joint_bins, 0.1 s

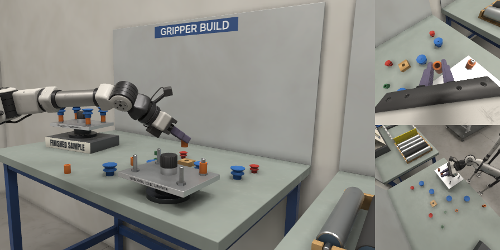R joints -50 96 83 113 121 54 -51, 851 -134 155, 74 -35 -58, -43 -90 0, 21. Torso joints 580. Base. Camera 167 -689 335, 77 61 -16, 62 -78 2

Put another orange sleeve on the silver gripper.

120 127 126 133 127 129 128 0 128 128 128 128
